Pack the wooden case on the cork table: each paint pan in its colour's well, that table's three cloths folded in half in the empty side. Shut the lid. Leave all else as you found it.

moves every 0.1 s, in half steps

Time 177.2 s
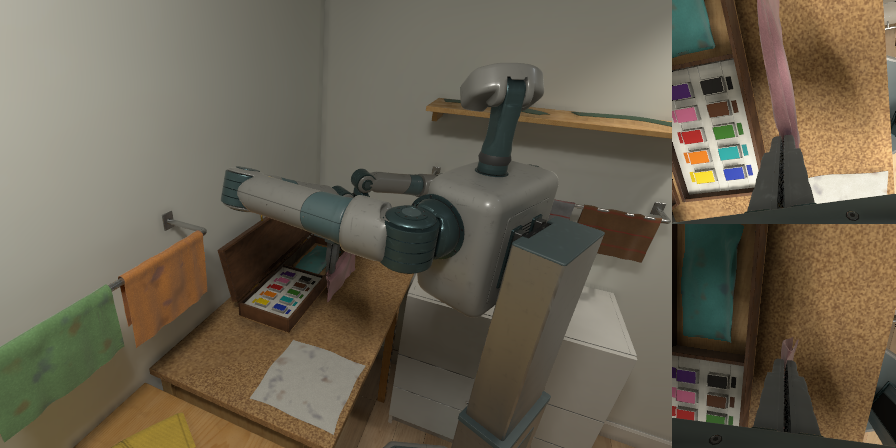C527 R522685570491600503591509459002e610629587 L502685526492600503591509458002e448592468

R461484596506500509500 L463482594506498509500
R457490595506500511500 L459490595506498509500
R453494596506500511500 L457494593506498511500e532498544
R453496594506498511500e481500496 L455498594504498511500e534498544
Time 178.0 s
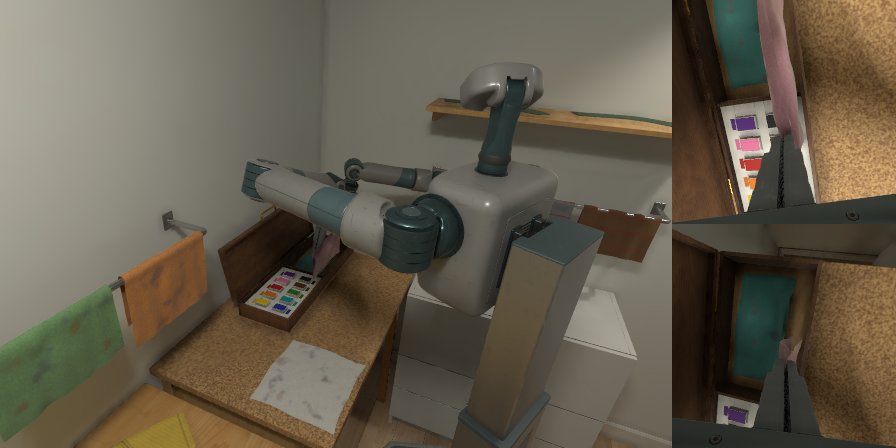C527 R508684600481598507590520461002e606625587 L488684556482598508590520460002e458591481

R453498594506500511500 L452500592504498511500
R453496594506500511500 L452498592506498511500
R453498594506500511500 L452498592506498511500
R454498592506500511500 L452498592506500511500
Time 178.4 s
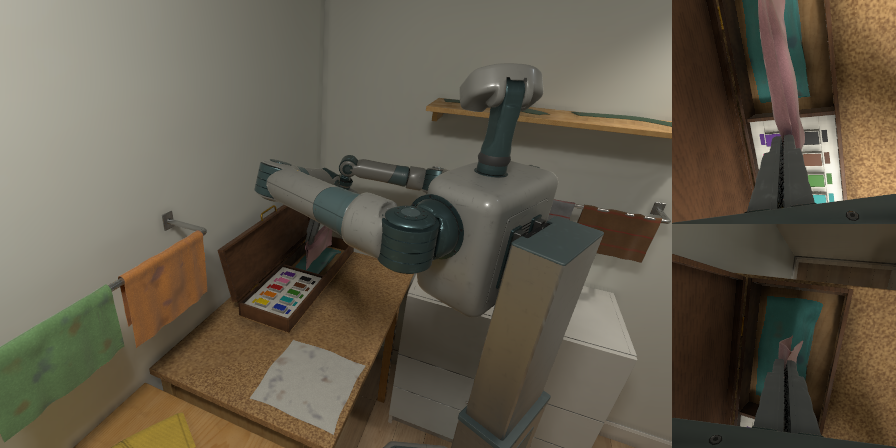C527 R500684616476597509588526461002e600624586 L481684571477597510589525462002e465593488

R454496590506500511500 L456500589504500511500e564524552
R458496583506498509500 L458500583504500511500e566524551
R461496576506500509500 L463500573504500511500e568522551
R469498564506500507500 L466500562506500509500
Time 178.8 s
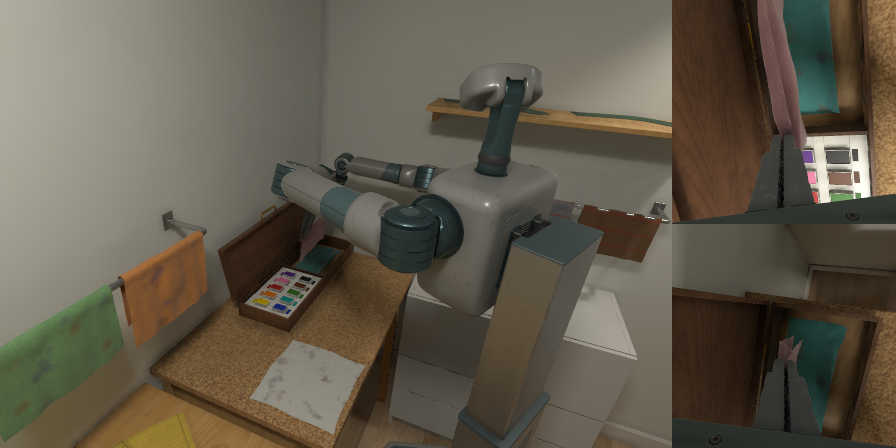C527 R493685629471595511587531463002e591621584 L474684585472595511587530462002e474596496

R474496551 L474498549
R481496535505500505500 L479500533503500505500
R488496521 L486498521
R494496510 L492498510
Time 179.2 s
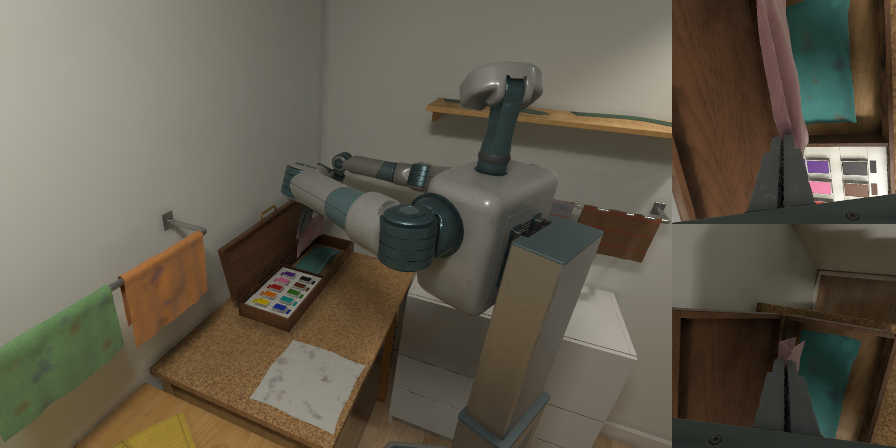C527 R490684636468594513587534463002e585619582 L471684591470594513587533463002e481598500

L497498503
R502496500500500500500
hold
hold
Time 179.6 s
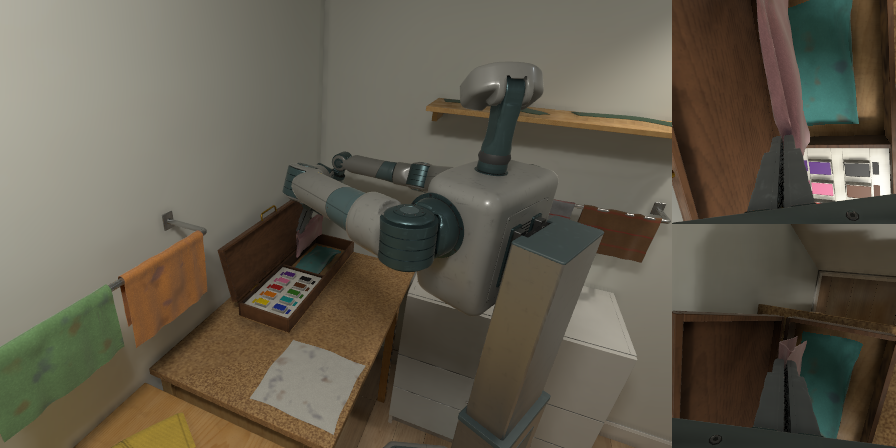C527 R490684636468594513586534463002e584618582 L471684592469594513587533463002e482598500

hold
hold
R501496496
R501496494 L500496492
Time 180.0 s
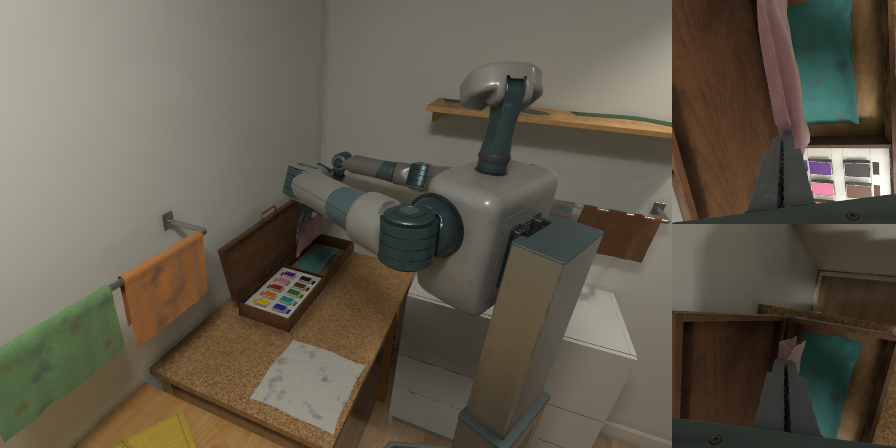C527 R490684636468594513586534463002e584618582 L471684592469594513587533463002e482598500

hold
hold
hold
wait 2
R501500496 L499502496
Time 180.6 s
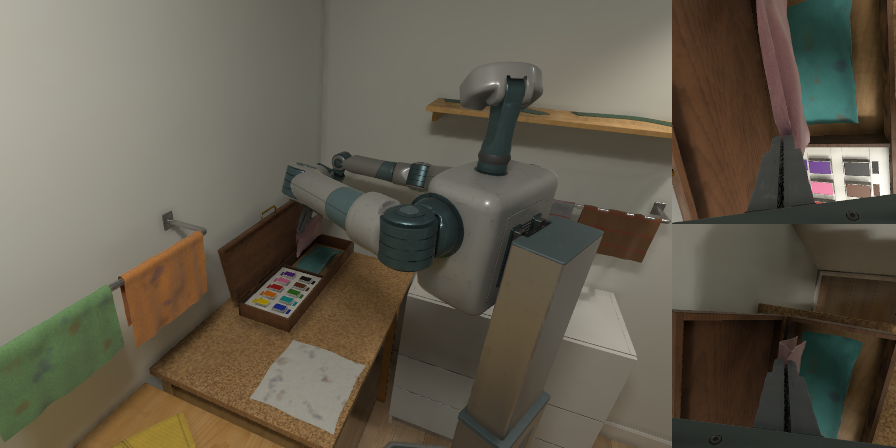C527 R490684636468594513586534463002e584618582 L471684591469594513587533463002e481598500

R500504498502500502500 L497506497502500502500
R496514499503500503500 L494516499503500503500
R492522502503500505500 L490524500503500505500
R488532503504500507500 L488534503502500508500
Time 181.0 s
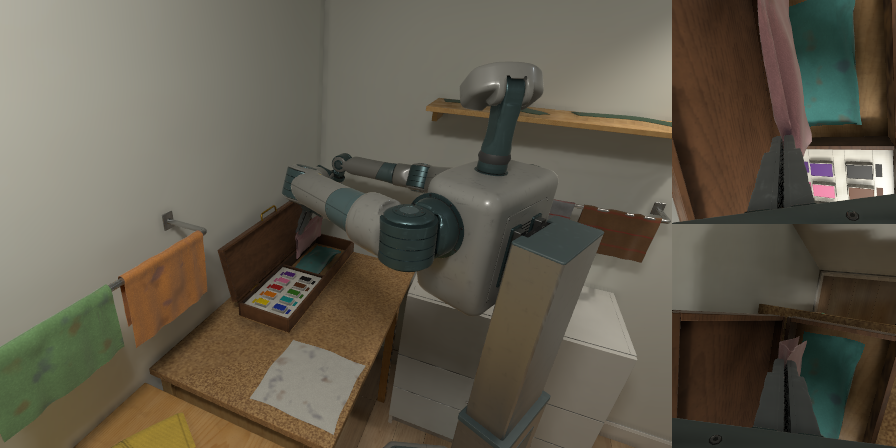C527 R489686636467594513586535463002e584620581 L470686592468594514586535463002e482600500

R487540505504500509500 L487540505504500509500
R483544508504500509500 L483544506504500509500
R479544509504500509500 L479544507504500509500
R475542507504500507500 L475544505504500509500
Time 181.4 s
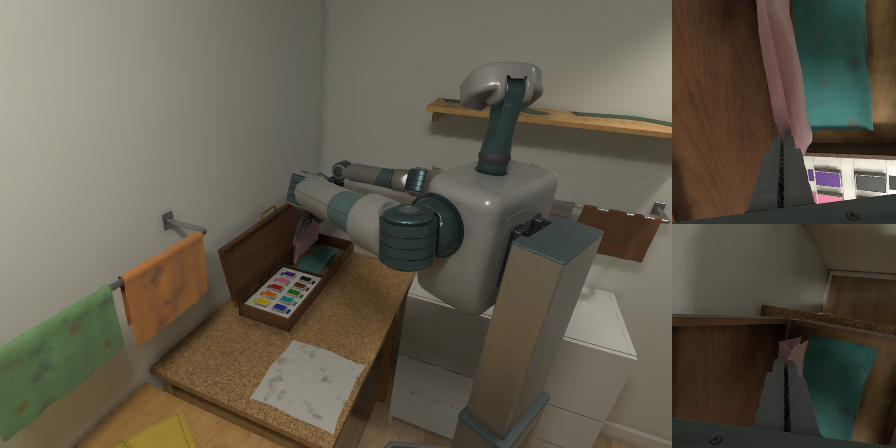C527 R486693638463592514584540464002e582623579 L468693593464592515585539464002e484605501

R475540505506502507500 L473542506
R486538501 L486540501504500507500
R503536495505500505500 L501536496
R522532487503500505500 L522532487503500505500e513520505
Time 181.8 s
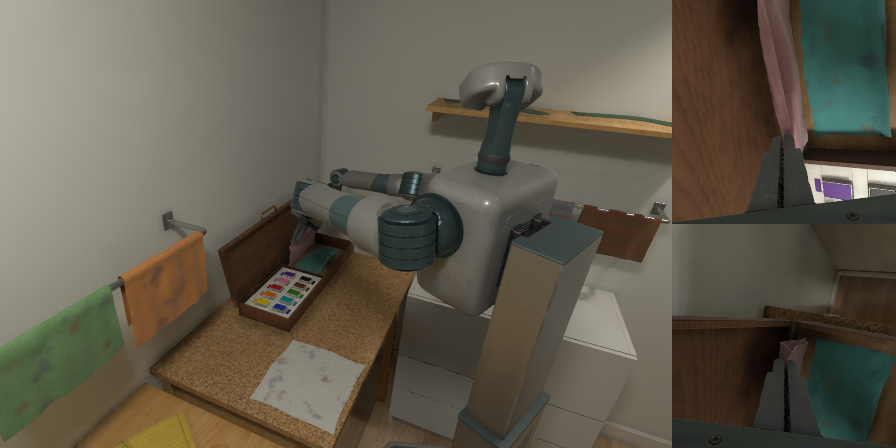C527 R483700639460590516583543465002e577626576 L464700595461590517583543464002e488610502

R537528482 L535528482e509512504
R542526479501500504500 L540526479501500504500
R542526479501500504500 L540528479
R540530477 L538532477500498502500
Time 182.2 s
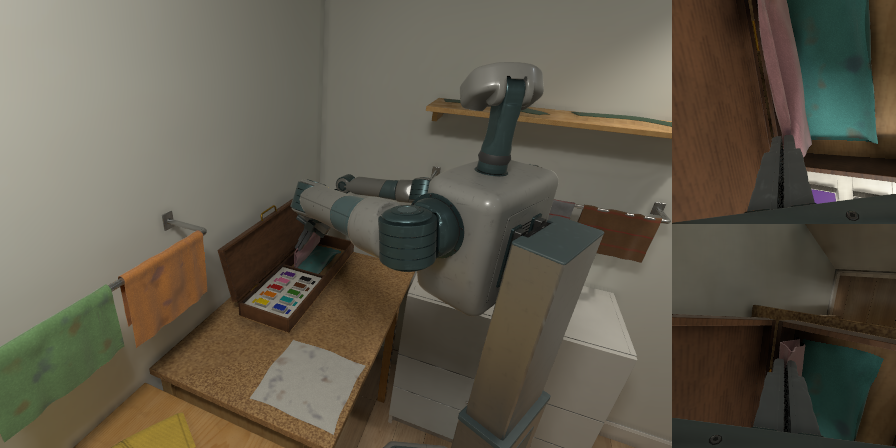C527 R489705637458589517582545465002e588632579 L470705593458589518582545465002e488611502

R539532479 L536534478
R537532480500500502500 L536532478501500504500
R539534479501500504500 L539532479
R539534479e544524503 L539534479
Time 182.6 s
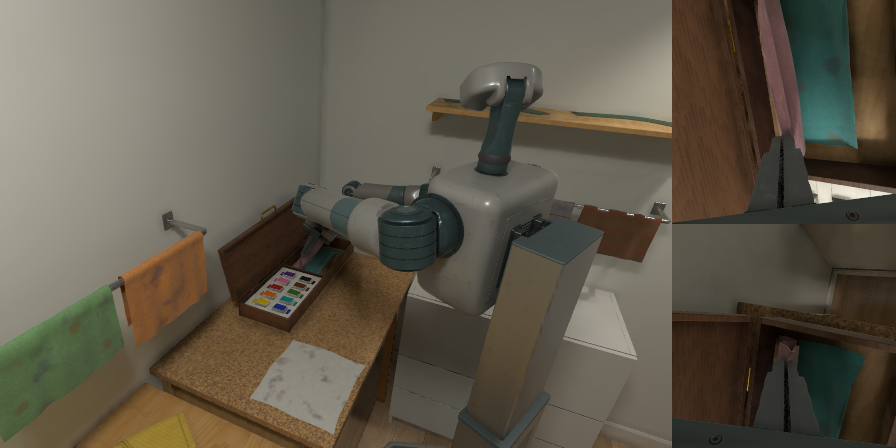C527 R495711634457589518581546465002e597637580 L476711590457589518581546465002e488614502

R539534479 L539534479500500502500
R537532482502500502500 L537534480
R537532480502500502500 L537532480503500503500
R535532482503500503500 L537532480
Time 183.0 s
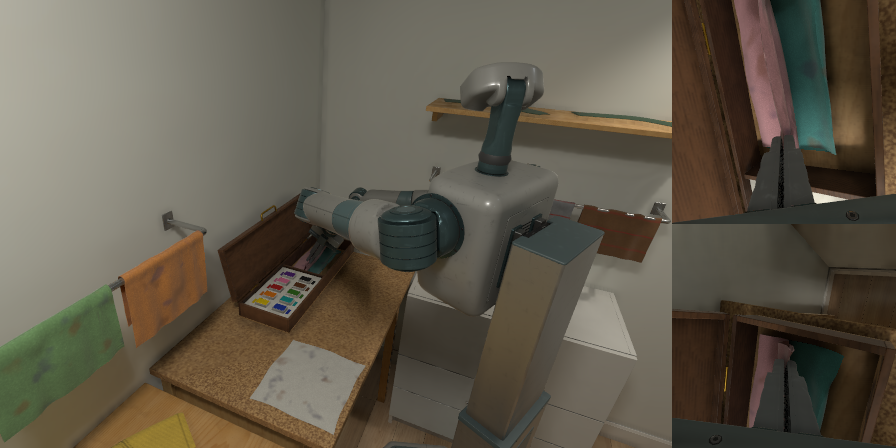C527 R501716632456588519581548465002e605641580 L482716587456588518581547465002e490617502

R535532480 L535532482
R534528485 L531528483500500502500
R529524483 L527524484
R524518487500500502500 L521520485500500502500
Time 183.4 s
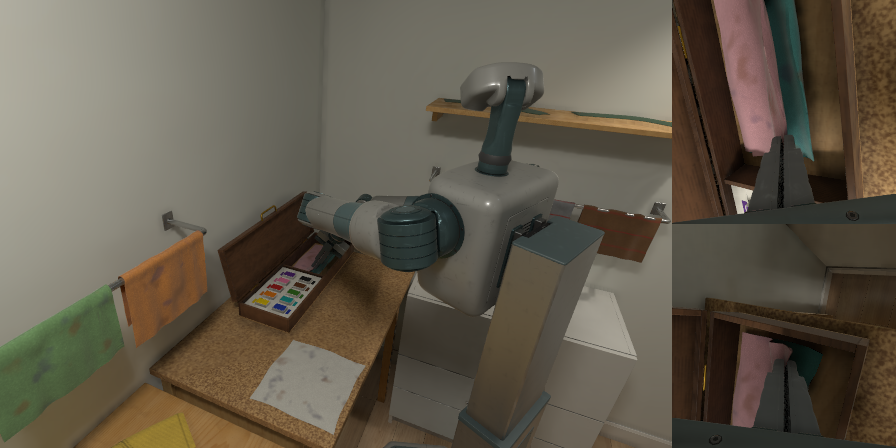C527 R506722630455587519580549466002e612644580 L487721585455587519580549466002e492620502

R518514488 L518516488e517512504
R512510491 L512510491
R509506494 L509506494
L505502495
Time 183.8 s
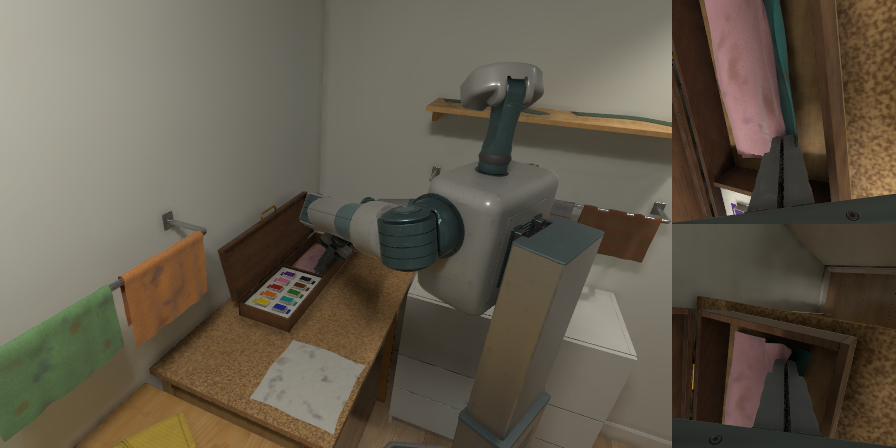C527 R508724628454587519580550466002e615646580 L489724584455587519580549466002e494621502

L503500495
hold
hold
R502498498500500500514 L499496496500500502514
hold
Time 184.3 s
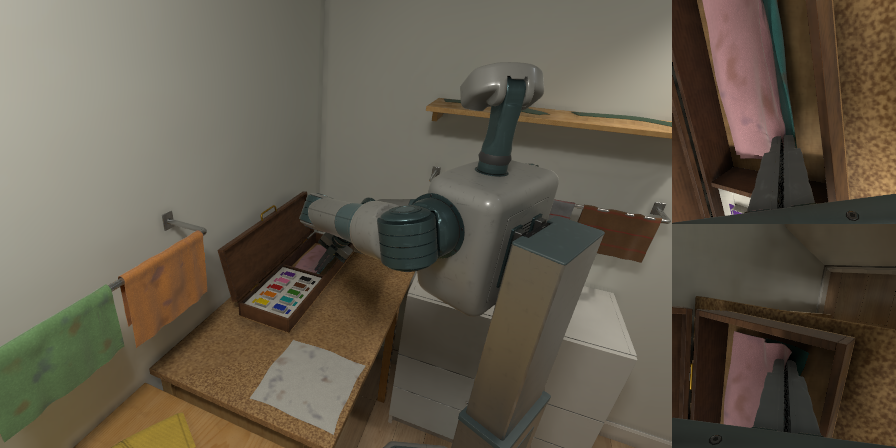C527 R509724628454587519580550466004e615646579 L490724584455587519580549466010e494622502

hold
hold
R499496496
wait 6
R501494496 L503494495
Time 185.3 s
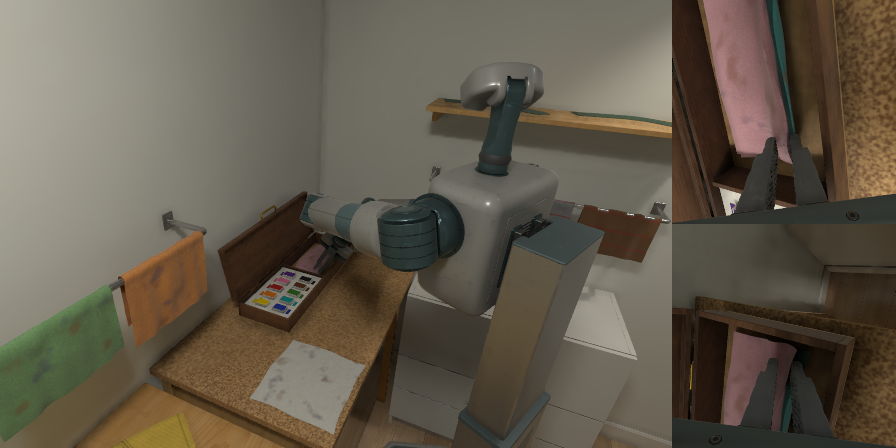C527 R509724628454587519580550466016e615646579 L490724584454587519580550466016e494621502

R505490495 L505490495
R510482492 L510482492
R516474490 L516476490
R522466487 L522468487
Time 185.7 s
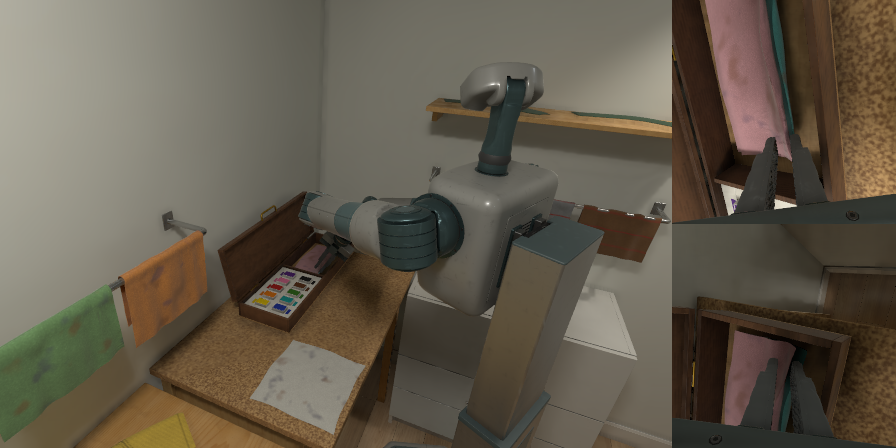C527 R510722628454587519580550466016e617645580 L491722583454587519580550466016e493620502

R526460486 L526460486
R528456486 L527454484500500498500
R527452484500500498503 L528452486499500496503
R526450486499500494500 L527452484499498494500
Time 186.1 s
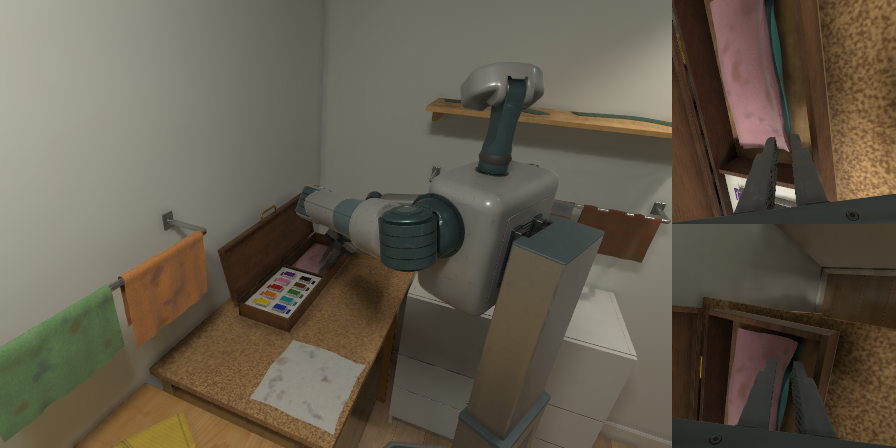C527 R515715626454587519580550466019e623643582 L496715581455587519580549466019e491615503

R524450487496500493500 L524452487498498492505e488466503
R522454489496500491500 L522456487496500491500
R520460488496500493500 L518460488
R514468489497498495500 L514468491497500495500
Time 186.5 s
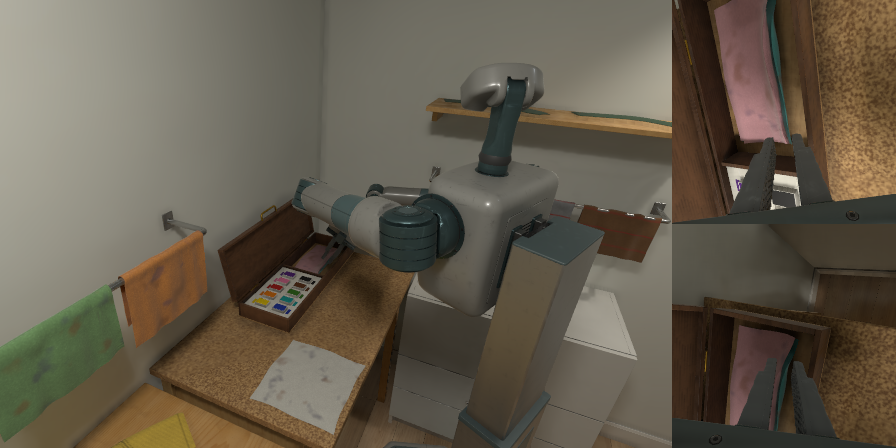C527 R518709624458589517582545465019e626640584 L499709580459589518582545465021e488610503

R511478494499500496503 L510478492497500497500
hold
R501492496500500498500 L501494496500500498500
hold
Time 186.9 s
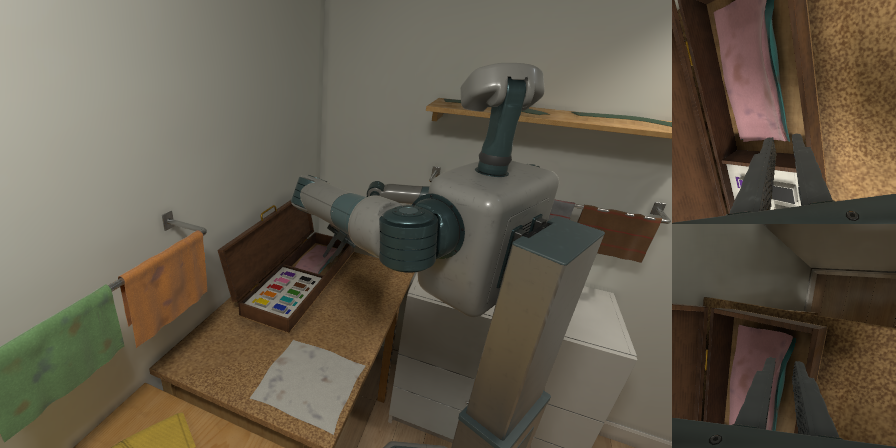C527 R519707624459590517582544465022e627638585 L500707579460590517583544465021e487608503

R499496496
hold
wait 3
R502498489 L500496490
R503498477500502498500 L500496480500502498503
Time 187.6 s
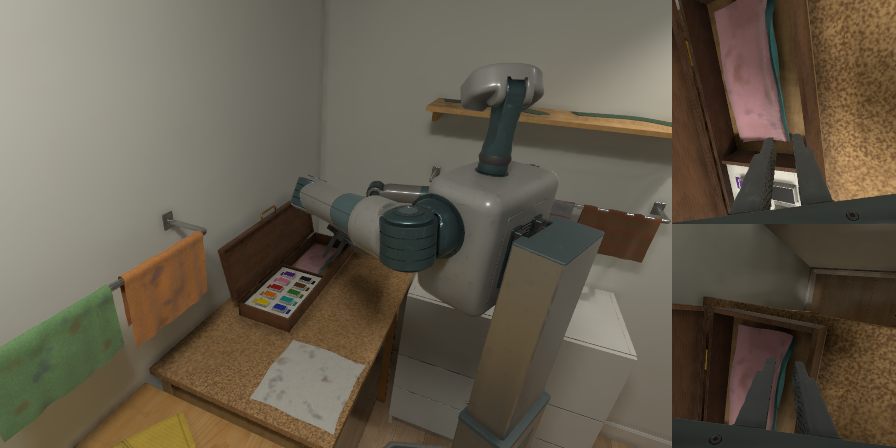C527 R519707624459590517583544465022e627638585 L500707579460590517583544465021e487608502

R505496458497506497500 L498496464497506497500
R507494437495508495504 L497496447494508493500
R511494416494512491500 L495496428494512491500
R513494397492512490500 L494494413492512490504e436480461
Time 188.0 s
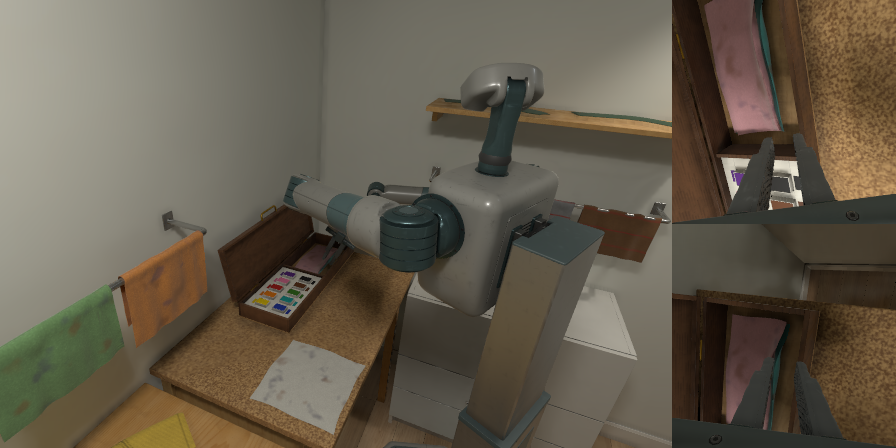C527 R520706616462591516582541461026e628639585 L500706573463591517583541461024e481606499

R514494386492514490500 L494494403492514490500
R515494380492514490505 L495494399492514490503
R517496380491516488500 L494496397491516488500
R515494380491516488500 L494496395491516488500
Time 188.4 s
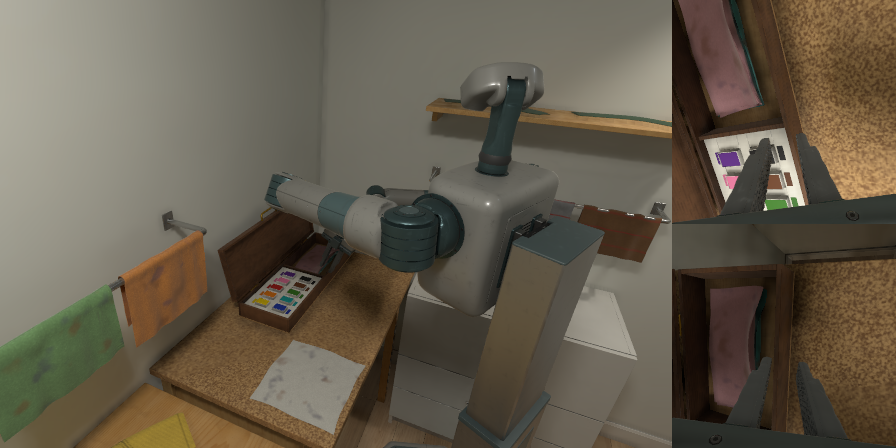C527 R522706598469594515581535453031e628641583 L499706558469594516581534453031e469603491

R515494380491516488500 L492494395489516488500
R515494380491516488505 L492494395489516488505e438482440
R517494380491516488500e469518488 L492494397490516490500e445482442
R517494378489516488500e463518488 L494494397489516488500e446482440
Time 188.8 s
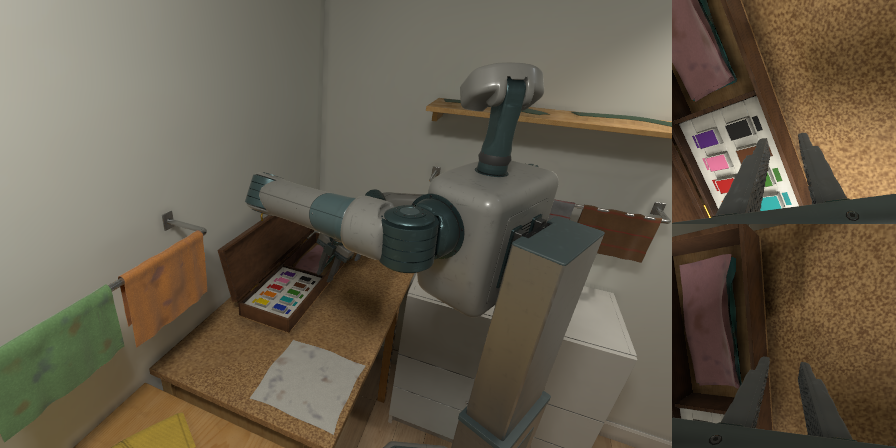C527 R525705580476596513578527444036e625645581 L497705542477596513578527444036e459600481

R517494378489516488500 L494494397491516488500
R515494378489516488504 L494494395491516488505
R515494378491516488500 L494494395492516490500
R515492378491514488503 L494494395490516490500
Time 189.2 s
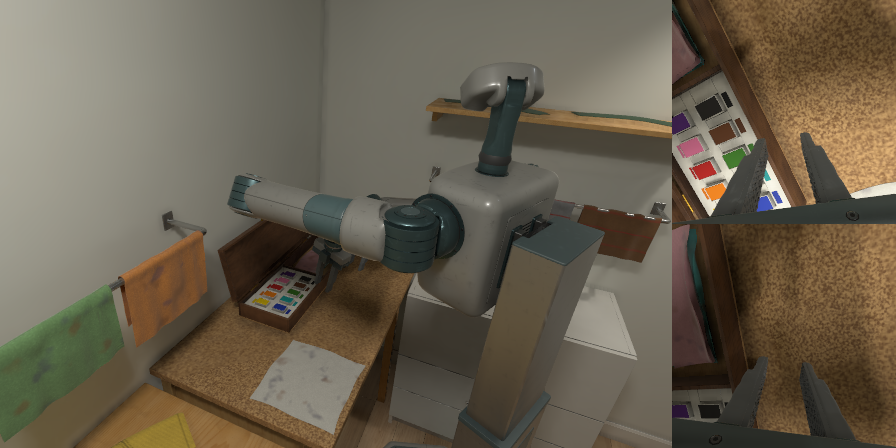C527 R527704561483598510574519436040e619648579 L496704526484598511574519436041e450598470

R517494378491514488500 L494494397490514490500
R517494380491516488500 L494494397489514488504
R517494380491516488500e440514478 L494494397489516488500e460486427
R515492380491516488504e434494490 L494494397491516488500e462484426
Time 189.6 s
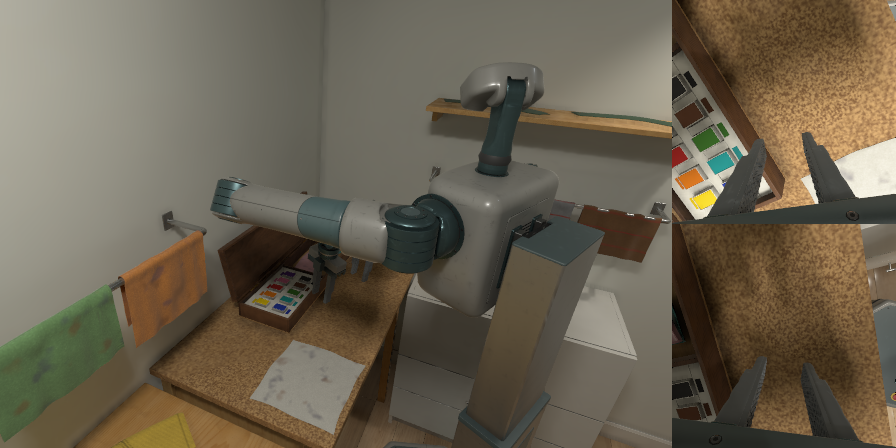C527 R530704542490599506569511429043e611653574 L495704510491599507570511429045e443596459

R515492380492516490500e428474499 L492494397492516490500
R516492382492514490500e427468501 L493494399492516490504
R516494394492514490500e431468501 L495494409492514490500
R515494409492512490503e436470497 L497494421492512491500
